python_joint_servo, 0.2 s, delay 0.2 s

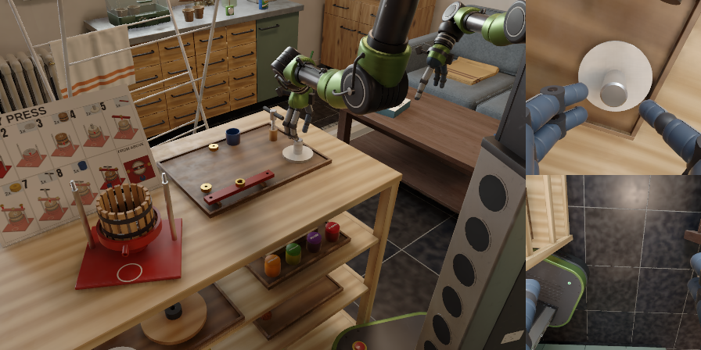R joints 7 27 57 33 -106 53, 595 -224 144, 5 2 -100, 52 -85 1, 126, tips 0 -75 146, 12 74 147, -12 74 147. L joints 13 3 82 36 -71 107, 503 260 92, -3 3 -100, 61 -79 -4, 44, tips 0 31 146, 12 -30 146, -12 -30 146. Torso joints 816. Base. Camera -587 630 718, 80 -19 -56, -23 -97 0
right.servo_j([0.127, 0.477, 0.988, 0.579, -1.855, 0.931])
right.gripper.move(0.126)
right.move_thumb(0.000, -0.075, 0.146)
right.move_index(0.012, 0.074, 0.147)
right.move_middle(-0.012, 0.074, 0.147)
left.servo_j([0.229, 0.048, 1.439, 0.633, -1.248, 1.866])
left.gripper.move(0.044)
left.move_thumb(0.000, 0.031, 0.146)
left.move_index(0.012, -0.030, 0.146)
left.move_middle(-0.012, -0.030, 0.146)
torso.move(0.816)
base.move(0.000, 0.000, 0.000)

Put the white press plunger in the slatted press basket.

left.servo_j([0.230, 0.067, 1.335, 0.655, -1.180, 1.808])
left.move_middle(-0.012, -0.030, 0.147)
